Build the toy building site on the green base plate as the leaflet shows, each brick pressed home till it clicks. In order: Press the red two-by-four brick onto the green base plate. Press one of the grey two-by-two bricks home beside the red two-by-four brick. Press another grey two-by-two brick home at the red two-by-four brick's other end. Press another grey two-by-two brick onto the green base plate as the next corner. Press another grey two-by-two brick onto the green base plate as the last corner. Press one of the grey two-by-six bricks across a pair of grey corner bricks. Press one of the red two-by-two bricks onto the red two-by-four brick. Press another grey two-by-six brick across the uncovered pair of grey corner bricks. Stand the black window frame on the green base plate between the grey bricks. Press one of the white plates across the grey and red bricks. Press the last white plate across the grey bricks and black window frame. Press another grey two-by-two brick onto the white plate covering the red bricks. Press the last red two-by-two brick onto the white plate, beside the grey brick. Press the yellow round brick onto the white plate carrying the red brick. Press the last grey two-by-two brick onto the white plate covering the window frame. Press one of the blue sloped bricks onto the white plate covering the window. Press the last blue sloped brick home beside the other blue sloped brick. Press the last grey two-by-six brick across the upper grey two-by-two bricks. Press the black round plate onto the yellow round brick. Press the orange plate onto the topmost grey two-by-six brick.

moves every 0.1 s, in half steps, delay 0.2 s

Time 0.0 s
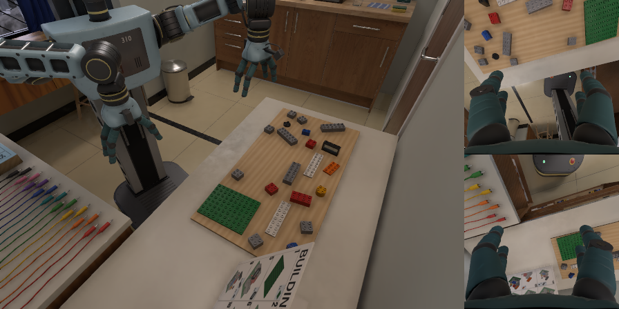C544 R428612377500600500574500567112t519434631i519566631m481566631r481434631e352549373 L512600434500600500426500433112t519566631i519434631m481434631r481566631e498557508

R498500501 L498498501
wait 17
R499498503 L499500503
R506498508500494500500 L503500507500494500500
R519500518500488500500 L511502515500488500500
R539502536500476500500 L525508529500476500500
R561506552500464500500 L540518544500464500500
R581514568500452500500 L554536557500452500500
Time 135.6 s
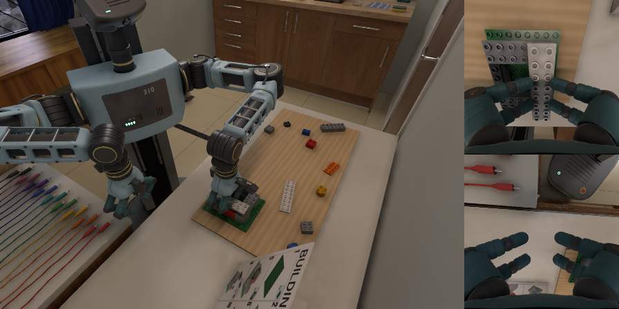C544 R428645352500600500546500589032t519476609i519524609m481524609r481476609e353578343 L489658363500600500447500415020t519518609i519482609m481482609r481518609e521598432

hold
hold
hold
hold
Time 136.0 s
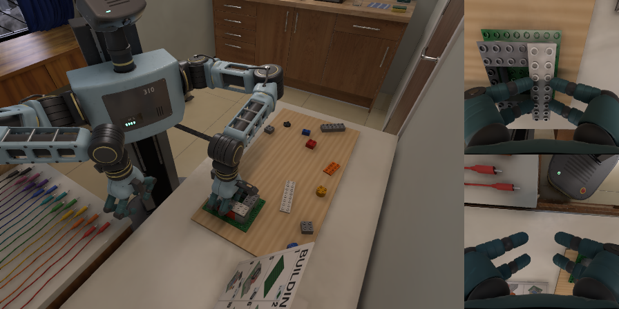C544 R428645352500600500546500589032t519476609i519524609m481524609r481476609e353578343 L489660363499600500447500415020t519518609i519482609m481482609r481518609e521599432

hold
L501500502
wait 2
L502500504
L502502504500502500500
L501504502
L501506502
L501508502
L501510502
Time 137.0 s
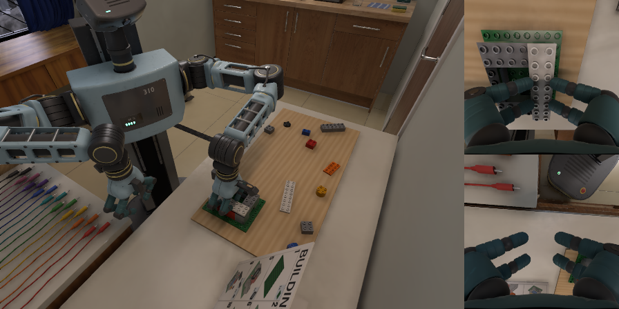C544 R428645352500600500546500589032t519476609i519524609m481524609r481476609e353578343 L490660363499600500447500415020t519518609i519482609m481482609r481518609e521599433

L501516502
L501520502
L501524502e498502496
L501528502
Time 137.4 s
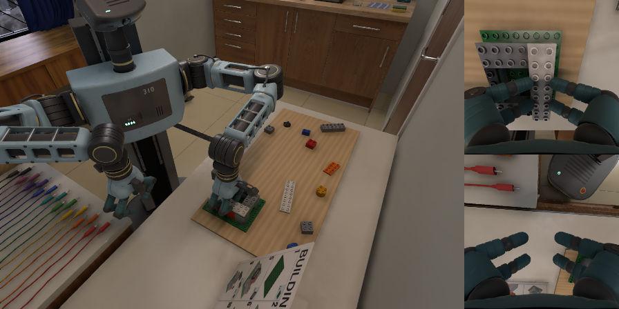C544 R427645352500600500546500589032t519476609i519524609m481524609r481476609e353578343 L489661363499600500446500416020t519518609i519482609m481482609r481518609e521599433

L501532502
L501536502
hold
hold
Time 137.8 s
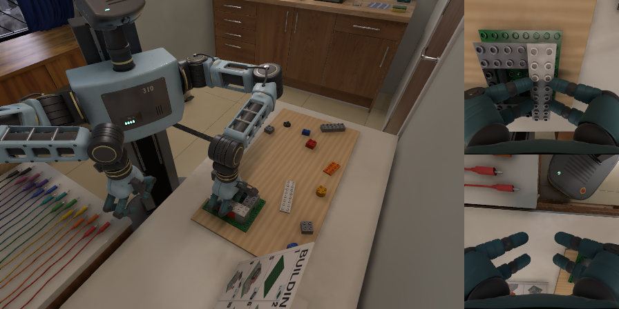C544 R427645352500600500546500589032t519476609i519524609m481524609r481476609e353577343 L489662363500600500447500416020t519518608i519482608m481482608r481518608e521599432

L501524502
L502520504
L502514504
L502508504
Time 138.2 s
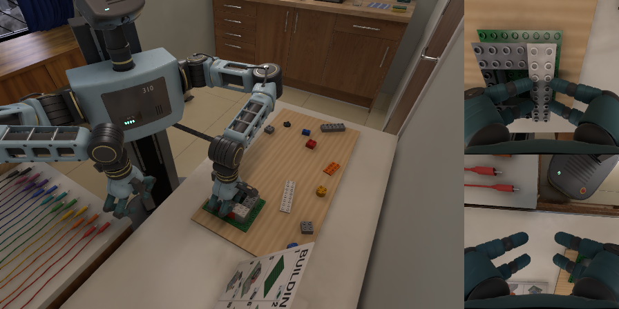C544 R427645352500600500546500589032t519476609i519524609m481524609r481476609e353578343 L489662363500600500447500415020t519518608i519482607m481482607r481518608e521599432

L501502502
L501498502
L501494502
L501492502
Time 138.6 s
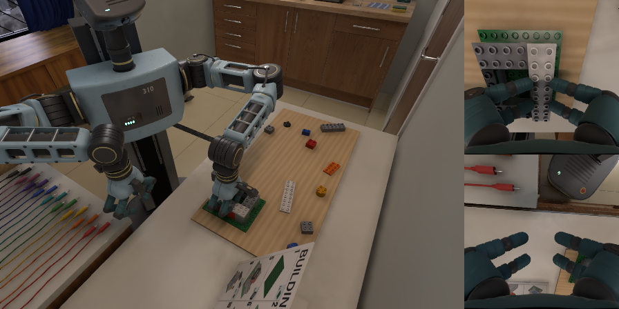C544 R428645352500600500546500589032t519476609i519524609m481524609r481476609e353578343 L489662363500600500447500416020t519518608i519482608m481482608r481518608e521599432

hold
hold
hold
hold
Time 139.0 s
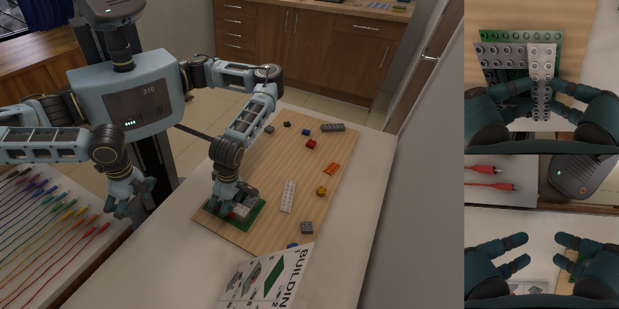C544 R428645352500600500546500589032t519476609i519524609m481524609r481476609e353577343 L490661363500600500447500415020t519518608i519482609m481482609r481518608e521598432

hold
L499502503t500495497i500509495m500509495r500492496
L499504503t500498499i500503498m500503498r500497498
Lt500501500i500499500m500499500r500501500
Lt500503500i500496500m500496500r500503500
L501498502t500506500i500494500m500494500r500506500
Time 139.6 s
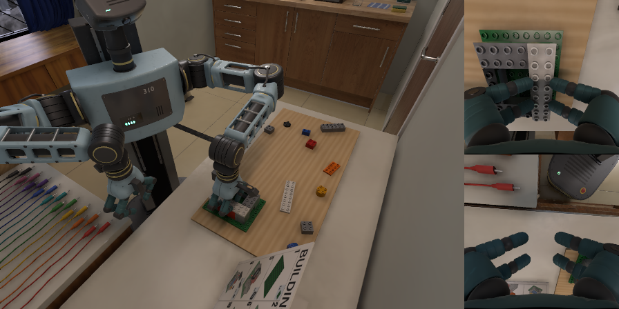C544 R428645352500600500546500589032t519476609i519524609m481524609r481476609e353577343 L490661363500600500446500416020t519518609i519482609m481482609r481518609e521599433

L501492502
L501482502i500497500
L503474503500502500500
L516476508500512500500
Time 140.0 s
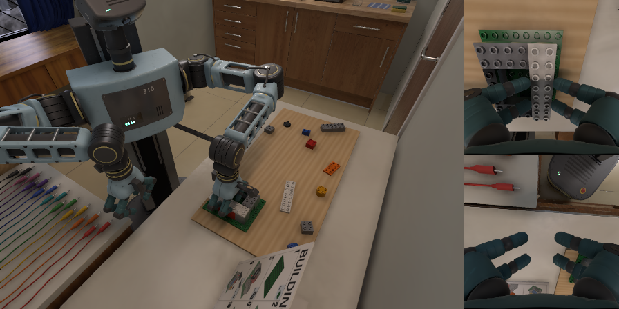C544 R428645352500600500546500589032t519476609i519524609m481524609r481476609e353577343 L490661363499600500447500416031t519523609i519477609m481477609r481523609e521598433

L536484513500528500500
L566492522500552500500
L596496531500574500500
L621498540499592498500
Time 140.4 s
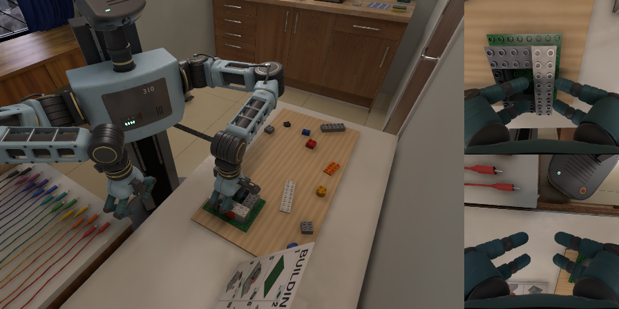C544 R428645352500600500546500589032t519476609i519524609m481524609r481476609e353577343 L493658364499600500440500420032t519524609i519476609m481476609r481524609e523598435

L637500547499604498500
L645504550499612498500
L646512549499614498500
L639530546500608500500
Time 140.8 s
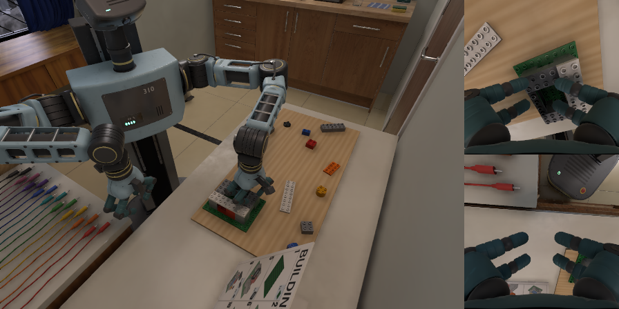C544 R428645352500600500546500589032t519476609i519524609m481524609r481476609e353577343 L510658369500600500411500455032t519524609i519476609m481476609r481524609e527599445

L624546541500598500500
L596552533499576498500
L569544525499556498500
L539530516
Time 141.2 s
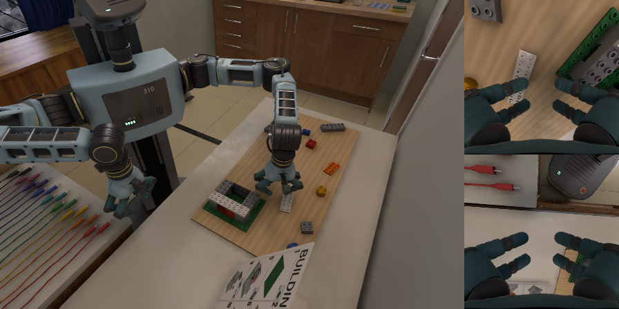C544 R428645352500600500546500589032t519476609i519524609m481524609r481476609e353577343 L531662376499600500400499508032t519524609i519476609m481476609r481524609e530603453

L518514507499518498500
hold
L501500502
hold
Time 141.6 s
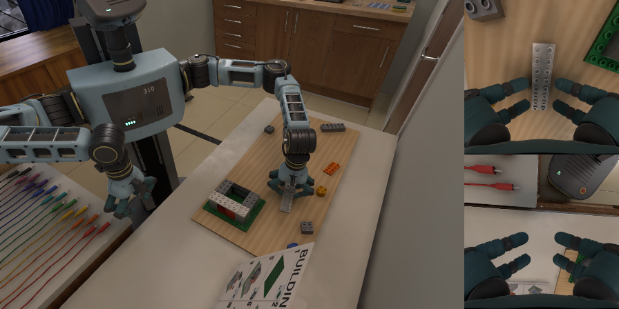C544 R428645352500600500546500589032t519476609i519524609m481524609r481476609e353577343 L538667378500600500404500527032t519524609i519476609m481476609r481524609e530605454

hold
L498506501500504500500
L496516502500508500500
L496526502
L496530502t500494500i500506500m500506500r500494500
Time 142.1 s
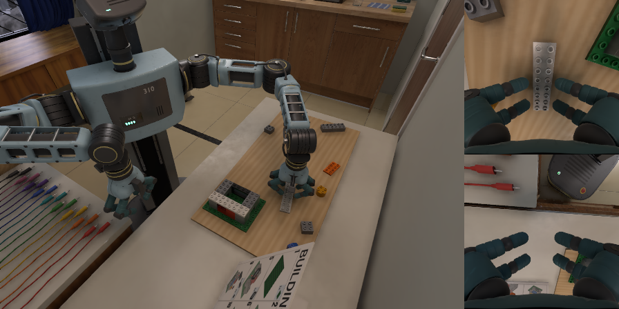C544 R428645352500600500546500589032t519476609i519524609m481524609r481476609e353577343 L538667378500600500404500528032t519524609i519476609m481476609r481524609e530605454

L498528501t500497500i500502500m500503500r500498500
L498522501t500497499i500505498m500505498r500495498e500502494
L498514501t500495500i500505500m500505500r500495500
hold
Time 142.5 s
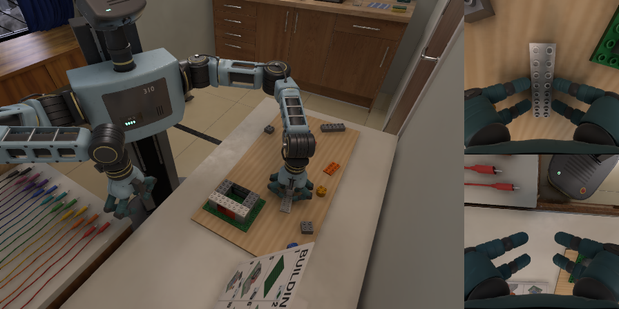C544 R428645352500600500546500589032t519476609i519524609m481524609r481476609e353577343 L538672378500600500405500531025t519520609i519479609m481479609r481521609e530606454

Lt500496501i500504501m500504501r500496501
Lt500499500i500501500m500501500r500499500
Lt500497498i500505497m500505497r500496497
Lt500494496i500509494m500509494r500492494
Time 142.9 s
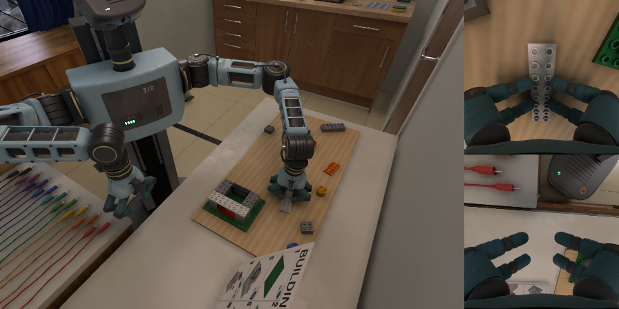C544 R428645352500600500546500589032t519476609i519524609m481524609r481476609e353577343 L538673378500600500405500531020t519518610i519482609m481482609r481518609e530606454

L500502500t500493495i500511493m500511493r500489493
L498496501
L498484501
L496466502500496500500
L483438501500486500500
L468416501500470500500
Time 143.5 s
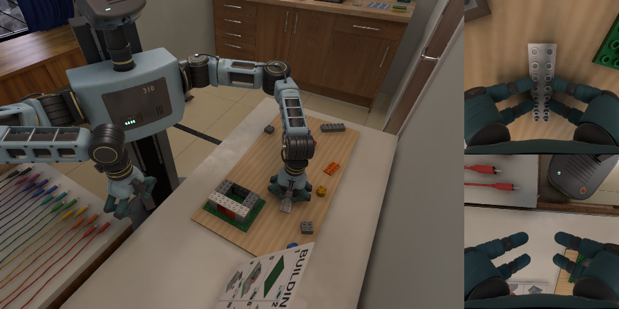C544 R428645352500600500546500589032t519476609i519524609m481524609r481476609e353577343 L538671378500600500405500531020t519518609i519482609m481482609r481518609e530605454

L442418501502446499500
L419434499502424499500
L399460497500404500500
L387480495501392502500e494484481
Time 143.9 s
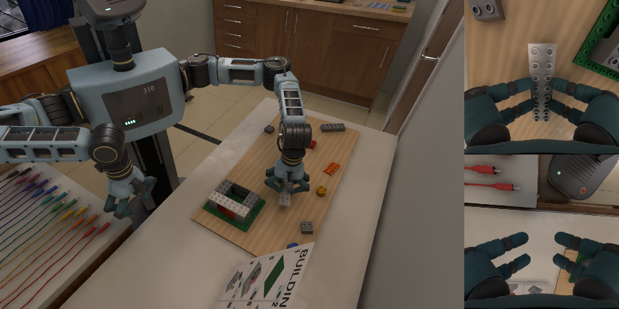C544 R428645352500600500546500589032t519476609i519524609m481524609r481476609e353577343 L531660378500600500400500509020t519518609i519482609m481482609r481518609e530601454

L381492496501386502500
L379496497501384502500
L384496497500390500500
L395498498500400500500
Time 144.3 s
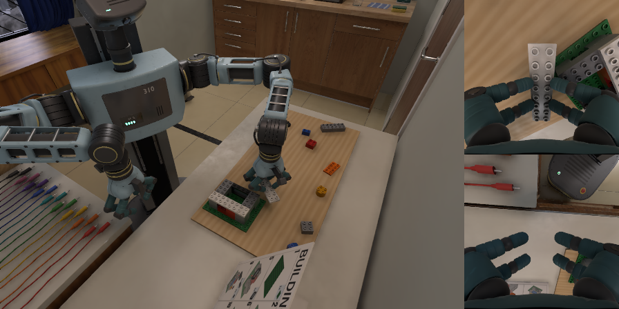C544 R428645352500600500546500589032t519476609i519524609m481524609r481476609e353578343 L514657377500600500411500454020t519518609i519482609m481482609r481518609e529599452

L418500500501422502500
L442500501501444502500
L466500501501466502500
hold
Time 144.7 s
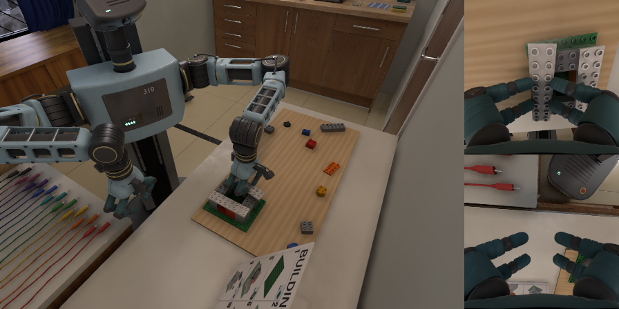C544 R428645352500600500546500589032t519476609i519524609m481524609r481476609e353578343 L500657377500600500440500420020t519518609i519482609m481482609r481518609e528598448

hold
hold
hold
hold
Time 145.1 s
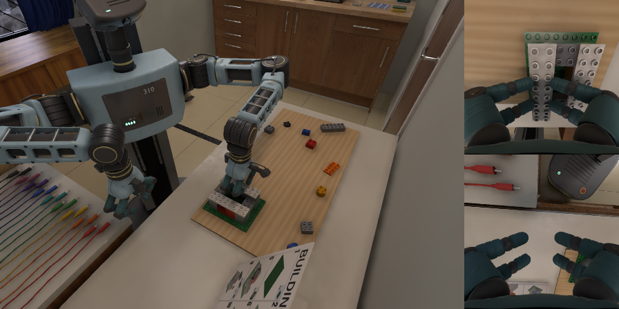C544 R428645352500600500546500589032t519476609i519524609m481524609r481476609e353578343 L498657377500600500446500416020t519518609i519482609m481482609r481518609e528598447

L498508501
L498514501
L498514501
L498510501
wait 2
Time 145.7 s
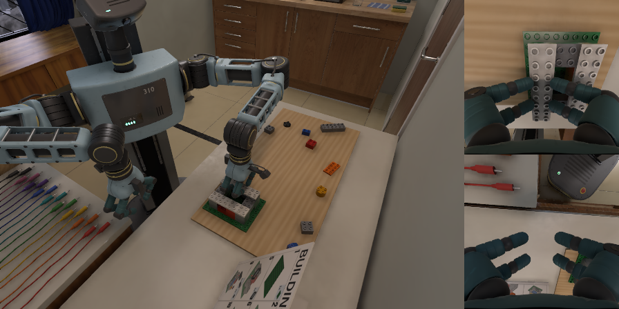C544 R428645352500600500546500589032t519476609i519524609m481524609r481476609e353578343 L498659376500600500446500416020t519518609i519482609m481482609r481518609e528599447

hold
hold
L499500503497498499500
L499502503
L499504503
